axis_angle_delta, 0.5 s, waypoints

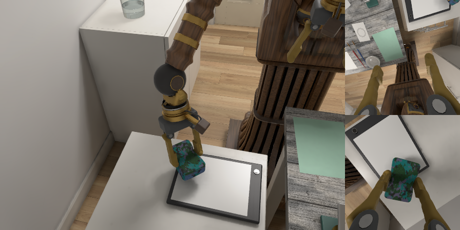R 591 -316 824, 24 22 -95, 67 -74 0, 54. L 427 -50 1040, 0 0 -100, 0 -100 0, 100. Camera 1008 -214 1407, -67 -21 -71, -26 97 -5

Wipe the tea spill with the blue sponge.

right position: -0.4 -1.0 0.0; rotation: -0.06 0.10 0.99 2.1; gripper: 5.4
left position: 0.1 0.0 0.0; rotation: 0.07 -0.96 -0.28 0.1
